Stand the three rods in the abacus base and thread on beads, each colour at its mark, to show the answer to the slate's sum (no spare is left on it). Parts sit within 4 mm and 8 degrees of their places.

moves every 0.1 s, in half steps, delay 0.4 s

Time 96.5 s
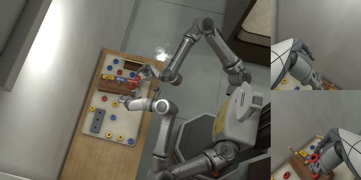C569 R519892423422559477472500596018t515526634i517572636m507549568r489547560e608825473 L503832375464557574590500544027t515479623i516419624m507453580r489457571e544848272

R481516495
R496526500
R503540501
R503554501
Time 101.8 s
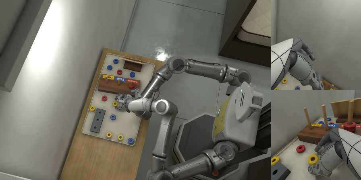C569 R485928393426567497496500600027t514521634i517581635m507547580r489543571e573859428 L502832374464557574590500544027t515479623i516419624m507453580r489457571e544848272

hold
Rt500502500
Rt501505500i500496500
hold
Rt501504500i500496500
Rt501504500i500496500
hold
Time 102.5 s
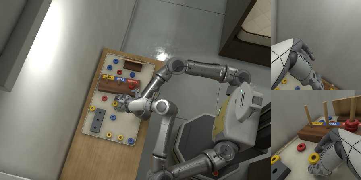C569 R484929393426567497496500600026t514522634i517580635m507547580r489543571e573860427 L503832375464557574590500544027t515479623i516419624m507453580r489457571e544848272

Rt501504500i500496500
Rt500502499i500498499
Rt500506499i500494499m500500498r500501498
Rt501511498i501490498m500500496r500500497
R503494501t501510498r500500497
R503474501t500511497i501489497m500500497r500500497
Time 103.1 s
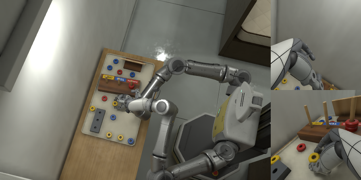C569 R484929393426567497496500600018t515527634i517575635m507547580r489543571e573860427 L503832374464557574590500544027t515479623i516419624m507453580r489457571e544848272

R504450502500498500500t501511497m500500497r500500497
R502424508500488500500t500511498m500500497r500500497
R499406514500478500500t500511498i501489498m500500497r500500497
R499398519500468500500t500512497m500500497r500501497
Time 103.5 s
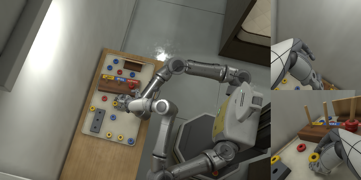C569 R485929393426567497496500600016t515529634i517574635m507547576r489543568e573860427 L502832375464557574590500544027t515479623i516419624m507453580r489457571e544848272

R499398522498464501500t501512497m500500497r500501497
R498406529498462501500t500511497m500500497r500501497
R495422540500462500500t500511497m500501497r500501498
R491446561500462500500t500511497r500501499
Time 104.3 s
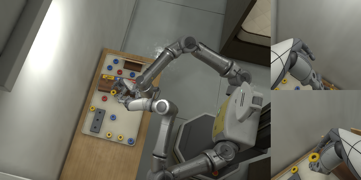C569 R483893401433567469457500591016t515529634i516574635m507548568r489545561e585839450 L503832374464557574590500544027t515479623i516419624m507453580r489457571e544848272

R481506600498464501500t500511497
R485504582499472503500t500511497
R490504559499482503500t499511497
R496502530499490503500t499511497
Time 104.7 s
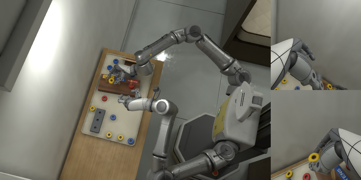C569 R479891420445568451434501575017t515528634i516574635m507548568r489547560e595843470 L503832375464557574590500544027t515479623i516419624m507453580r489457571e544848272

R501500509t499511497i502489497
Rt499511497
Rt499511498
Rt499512498
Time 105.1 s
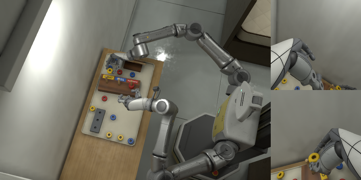C569 R476892436455567442421500562017t515528634i516574635m507548568r489547560e600854481 L503832375464557574590500544027t515479623i516419624m507453580r489457571e544848272

Rt499512498
R502500496t499512497
Rt499512497
Rt499512497
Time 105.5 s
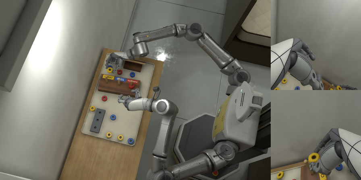C569 R476892436455567441421500561017t515528634i517573635m507548568r489547560e601856482 L503832375464557574590500544027t515479623i516419624m507453580r489457571e544848272

Rt499512497
Rt499512497
Rt499512497
R497498490t499512497
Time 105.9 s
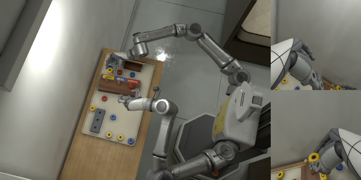C569 R476892436455567441421500561017t515528634i517574635m507548568r489547560e601856482 L503832375464557574590500544027t515479623i516419624m507453580r489457571e544848272

R484498477t499512497
R477500467t499512497e469500467
R476502466t499511497
R484506472t498511497
R495518487t498512497
R501528497t498512497
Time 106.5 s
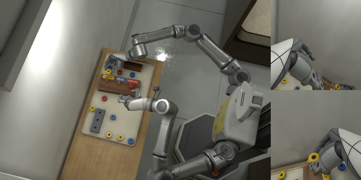C569 R474892433455567441421500561017t515528634i517574635m507548568r489547560e599856480 L503832375464557574590500544027t515479623i516419624m507453580r489457571e544848272

R503538501t498512497
R503550498t498512497
R503562498t498512497
R503568498t498512497
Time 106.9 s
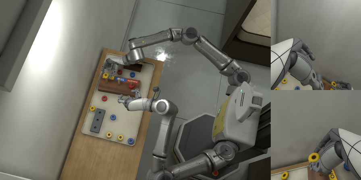C569 R470895428455567441421500561017t515528634i517574635m507548568r489547560e594856475 L503832375464557574590500544027t515479623i516419624m507453580r489457571e544848272

R504562500t498512497
R504552500t498512497
R503542498t498512497
R503526498t498512497
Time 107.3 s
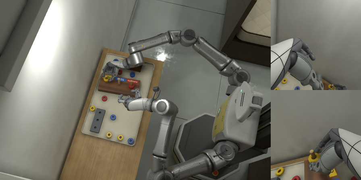C569 R470908428455567441421500561017t515528634i517574635m507548568r489547560e593861475 L503832375464557574590500544027t515479623i516419624m507453580r489457571e544848272

Rt498512497
Rt498512497
Rt498511497
Rt498511497
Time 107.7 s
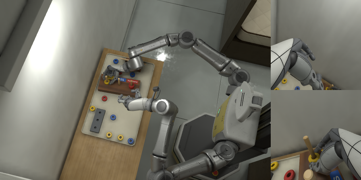C569 R470919428455567441421500561017t515528634i517574635m507548568r489547560e592866475 L503832375464557574590500544027t515479623i516419624m507453580r489457571e544848272

Rt498512497
Rt498512498
Rt498512498
Rt498512497
R503498501t498512497
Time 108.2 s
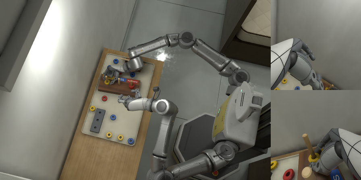C569 R471919428455567441421500561017t515528634i517574635m507548568r489547560e592867475 L503832375464557574590500544027t515479623i516419624m507453580r489457571e544848272

Rt498512497
Rt498512497
Rt498509498i501492499 L501496497
R503498498500498500500t499503499i500497499 L494486485
R503498498500494500500t500499500i500500499 L484474468
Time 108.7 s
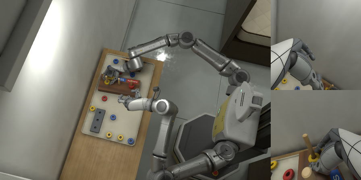C569 R471919428455567441421500561017t515528634i517574635m507548568r489547560e592867475 L503832375464557574590500544027t515479623i516419624m507453580r489457571e544848272

R502498499500492500500i500501500 L474462450
R503498501500494500500t500499500 L464450438e520486466
R503498501500494500500t500499500i500501500 L459444429e522482466
R504494502498494501500t499497500i500502500 L460442426e520486470
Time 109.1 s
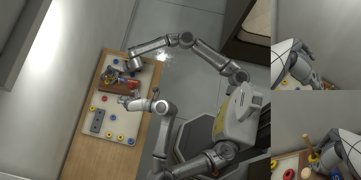C569 R471919428455567440420500560018t515528634i516574635m507548568r489547560e592867475 L501831373464557574590500544027t515479623i516419624m507453580r489457571e545848271

R514482513498496501500t499494500i500505500m500499504r500499503 L458444427500498500500
R523466524m500499507r500497506 L457442428
R525436523500498500500m500498508r500497507 L459442429
R522412518500496500500t500499500m500500507r500498507 L464446433
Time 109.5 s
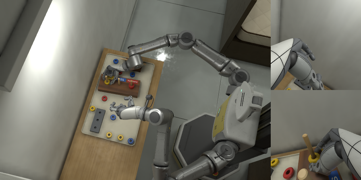C569 R471919428459567438417500556020t515526634i516576635m507548568r489547560e592870476 L493820359464557574590500544027t515479623i516419624m507453580r489457571e549845263

R513398506500494500500m500500505 L470456443
R504392495500494500500r500500503 L476466458
R503392489500494500500 L490482478
R503392485500494500500 L499494494
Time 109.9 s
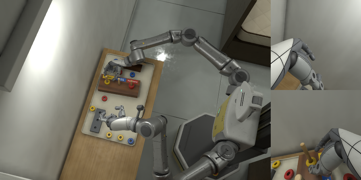C569 R474909433460567437416500554027t514521634i516581635m507546576r489544567e597868481 L483808343464558574590499544027t515479623i516419624m507453580r489457571e553842259

R505396472500494500500
R506406455500492500500
R509430431500492500500e482460464
R508454410500494500500 Le501498502
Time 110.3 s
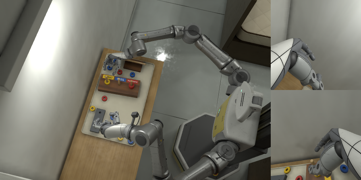C569 R475886431463567436414500551027t514520634i516581635m507547580r489543571e598860481 L479803335464557574590499544027t515479623i516419624m507453580r489457571e554840258

R510476397500494500500
R513490394499494503500
R513498394499494503500 L504498502
R512498396500494500500
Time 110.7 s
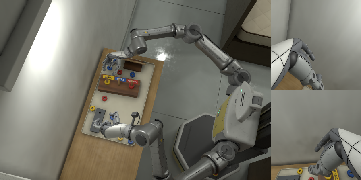C569 R476869419466567434411501546027t514520634i516581635m507547580r489543571e596851476 L479803335464557573589500545027t515479623i516419624m507453580r489457571e554840258

R513500394500494500500
R513502394500494500500
R512512396500494500500
R511528402500494500500
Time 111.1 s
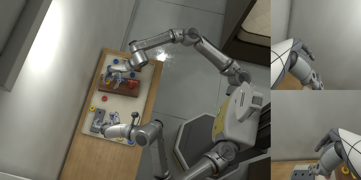C569 R479867396469567432409500542027t514520634i516581635m507547580r489543571e592844467 L479803335464557573589499545027t515479623i516419624m507453580r489457571e554840258

R507554420500494500500
R503578441500494500500
R500594463500494500500
R499602478498494501500e478552485
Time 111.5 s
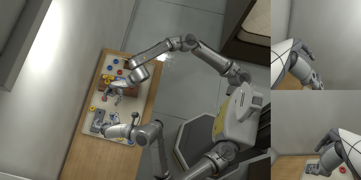C569 R481869372472567431407500538027t514520634i516581635m507547580r489543571e586841455 L479802335464557573589500545027t515479623i516419624m507453580r489457571e554840258

R499604482498494501500e479556487
R498604485500494500500e477564483
R498600485500494500500e481562483
R499594487500496500500e484564484
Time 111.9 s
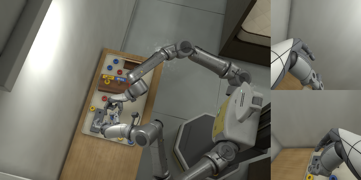C569 R481887360476567430406500533027t514520634i516581635m507547580r489543571e581846447 L479803335464557573589499545027t515479623i516419624m507453580r489457571e554840258

R499574491500496500500e488554486
R500550493e490542487
R502524496
R504508500
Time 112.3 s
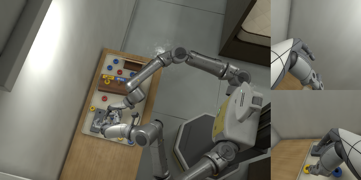C569 R480910356479567429404501529027t514520634i516581635m507547580r489543571e577858445 L479803335464557573589499545027t515479623i516419624m507453580r489457571e554840258

hold
hold
R503496501
hold
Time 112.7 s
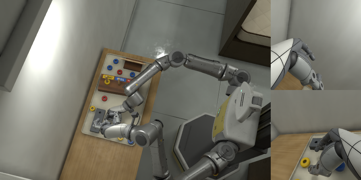C569 R479920355480567428404501527027t514520634i516581635m507547580r489543571e575866442 L479803335464557573589499545027t515479623i516419624m507453580r489457571e554840258

R501502490
R494510473501500502500
R491520459
R490526458
R491528464
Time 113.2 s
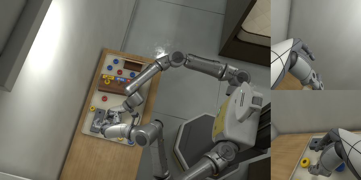C569 R479920355480567428404501527027t514520634i516581635m507547580r489543571e575866442 L479803335464557573589499545027t515479623i516419624m507453580r489457571e554840258

R496528477
R500520488
hold
R503498501
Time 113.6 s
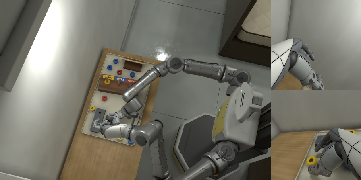C569 R476925346480567429404500527027t514520634i516581635m507547580r489543571e573870434 L479803335464557573589499545027t515479623i516419624m507453580r489457571e554840258

hold
hold
Rt501504500i500497500
Rt501505500i500496500
Rt501505500i500496500
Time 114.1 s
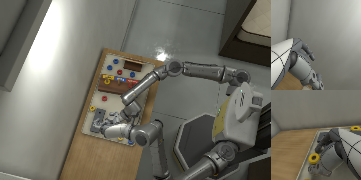C569 R476929344480567429404500527027t514520634i516581635m507547580r489543571e572873430 L479802335464557573589500545027t515479623i516419624m507453580r489457571e554839258

Rt501505500i500496500
Rt501504500i500496500
Rt501504500i500496500
Rt500503499i500497499
Rt501507498i501493498m500500498r500500498
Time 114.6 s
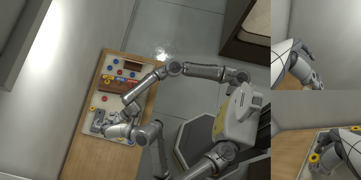C569 R476929344480567429404500527021t514525634i516577635m507547580r489543571e572873430 L479803335464557573589499545027t515479623i516419624m507453580r489457571e554840258

Rt500511497i501490498m500500496r500500497
Rt500511497r500500497
R505486501t500511498i501490498m500500497r500500497
R505466501t500510498i501489498m500500497r500500497
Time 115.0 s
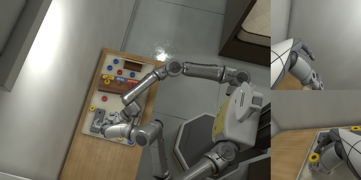C569 R476929344480567429404500527018t515527634i516576635m507547580r489543571e572873430 L479803335464557573589499545027t515479623i516419624m507453580r489457571e554840258

R507448517t500510498m500500497r500500497
R513442543t500511498m500500497r500501497
R520442567500502500500t500511498m500500497r500501497
R524446583500504500500t500511498m500500497r500501497
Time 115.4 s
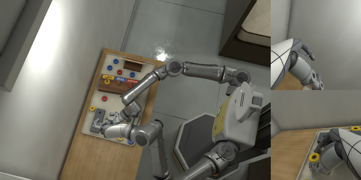C569 R476928344480567429404500527017t515528634i516575635m507547575r489544567e572873430 L479803335464557573589499545027t515479623i516419624m507453580r489457571e554840258

R526452589500504500500t500511497m500500497
R524454590500504500500t500511497m500501498r500501498
R524454590500504500500t500511497
R525454592500504500500t500511498m500502499r499502499
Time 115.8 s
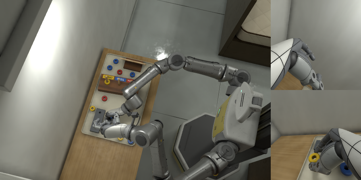C569 R477917352479567429404500528017t515528634i516575635m507547571r489544563e574865439 L479803335464557574589499545027t515479623i516419624m507453580r489457571e554840258

R525454592500504500500t500511498m500501499e540482567
R525454592499504498500t500511498
R521456594499504498500t500511497
R515462595500504500500t500511497
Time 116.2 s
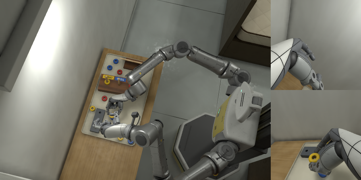C569 R481907372476567430405499532017t515528634i516575635m507548568r489546561e582857456 L479803335464557574589499545027t515479623i516419624m507453580r489457571e554840258

R505466596500504500500t500511497
R494476598500504500500t500511498
R483484599500504500500t500511498
R476494599500506500500t500511498
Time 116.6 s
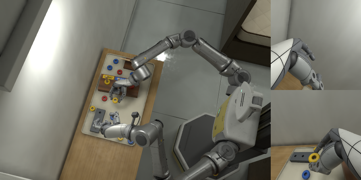C569 R486897392473567431407500536018t515528634i516575635m507549568r488547560e592853471 L479802335464557573589500545027t515479623i516419624m507453580r489457571e554840258

R470498593498506501500t500511497
R467502588498504501500t500511497
R469502575500504500500t500511497
R477502557t499511498
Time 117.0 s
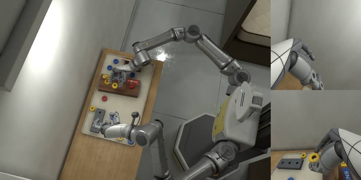C569 R484892413471567432408500538018t515528634i516575635m507549568r488547560e598857480 L479802335464557573589500545027t515479623i516419624m507453580r489457571e554840258

R488500532501504502500t499511498
R496498514t499511498
Rt499511497
Rt499511497
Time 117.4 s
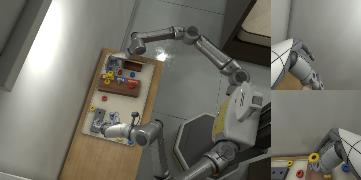C569 R476892433469567432409500541018t515528634i516575635m507549568r488547560e598866482 L479803335464557573589500545027t515479623i516419624m507453580r489457571e554840258

Rt499511497
R499498491t499511497
R492498477t499511498
R486498464t499511498
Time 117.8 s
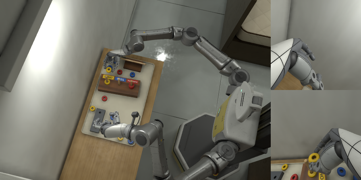C569 R474892437468567433410500543018t515528634i516575635m507549568r488547560e598868482 L479802335464557573589500545027t515479623i516419624m507453580r489457571e554840258

R484498461t499511498
R489504469t499511497
R495514482t499511497
R500522496t499511497
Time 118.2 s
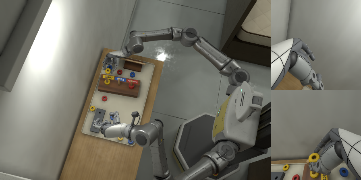C569 R473892434468567433410500543018t515528634i516574635m507549568r488547560e597867481 L479802335464557573589500545027t515479623i516419624m507453580r489457571e554840258

R502528499t499511497
R504538500t499511497
R504550500t498511498
R503558501t498511498
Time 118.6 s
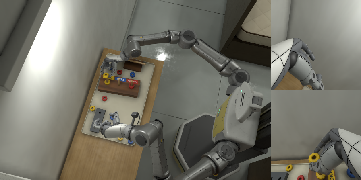C569 R470895428468567433410500543018t515528634i516575635m507549568r488547560e593867476 L479803335464557573589500545027t515479623i516419624m507453580r489457571e554840258

R503558501t498511498e494538497
R503550501t498511497e497530495
R504536500t498511497
R504524500t498511497
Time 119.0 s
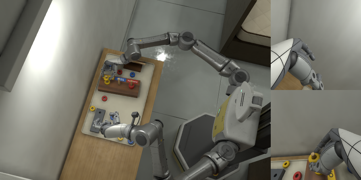C569 R470904428468567433410500543018t515528634i516574635m507549568r488547560e593872477 L479802335464557573589500545027t515479623i516419624m507453580r489457571e554840258

Rt498511497
Rt498511497
Rt498511498
Rt498511498
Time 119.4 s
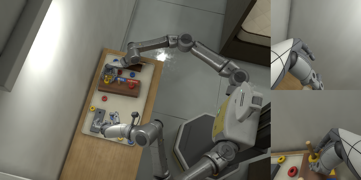C569 R470915428468567433410500543018t515528634i516574635m507549568r488547560e593878477 L479803335464557573589499545027t515479623i516419624m507453580r489457571e554840258

R503498501500498500500t499505499i501495499
R503500501500496500500t500500499i500500501
R503500501498494501500i500501500
R501498502498492501500t500499500
R501496502500492500500i500501499
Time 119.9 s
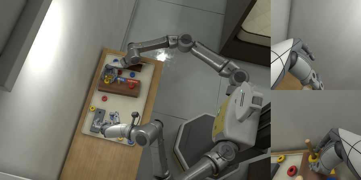C569 R470915428468567433410499543018t515528634i516574635m507549568r488547560e593879477 L479802335464557573589500545027t515479623i516419624m507453580r489457571e554840258

R503498501500494500500t500499500
R507490508500496500500t499495500i500505500m500500501
R515474522m500499506r500498505
R519448529i500503500m500498508r500499505
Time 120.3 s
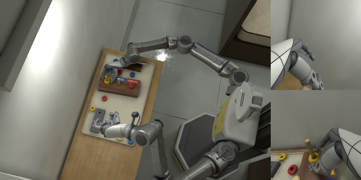C569 R470915428472567431407500538020t515526634i516576635m507549568r488547560e593882476 L479803335464557573589500545027t515479623i516419624m507453580r489457571e554840258

R519422526500502500500m500498508r501499506
R514402513502504499500m500500506r501499505
R511392496503504498500r500499505
R514396476503506498500m499501502r500498504
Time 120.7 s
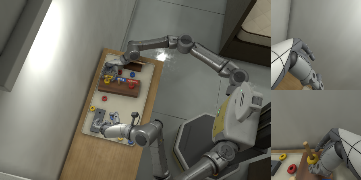C569 R472912431473567431407500536027t514522634i516581635m507548571r488546563e593882477 L479803335464557573589499545027t515479623i516419624m507453580r489457571e554840258

R522408450503506498500
R532432431503506498500m500500501
R540460413503506498500e506422483
R545480401502506499500e502424476
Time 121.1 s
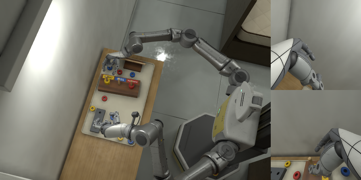C569 R474891433472568432408500539027t514521634i516581635m507547579r489544570e596870480 L479802335464557573589500545027t515479623i516419624m507453580r489457571e554840258

R546492400502506499500e498434469
R545506401503506498500e491446459
R540518401503506498500
R531540413502508496500
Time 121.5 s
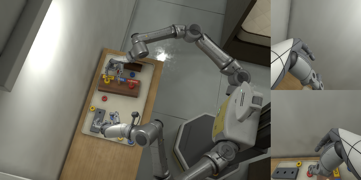C569 R481879416469570435410500543027t514521634i516581635m507547580r489543571e598852478 L479802335464557573589500545027t515479623i516419624m507453580r489457571e554840258

R519568429502508496500
R508590449503506498500
R498600469503506498500
R493602479502506499500
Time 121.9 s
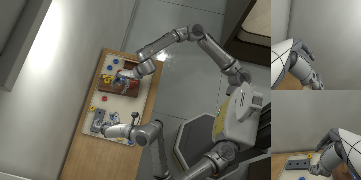C569 R490882395466571438412500548027t514521634i516581635m507547580r489543571e597838470 L479803335464557573589499545027t515479623i516419624m507453580r489457571e554840258

R492598482502506499500
R494586485502506499500e467546470
R496564489502504499500
R500538493
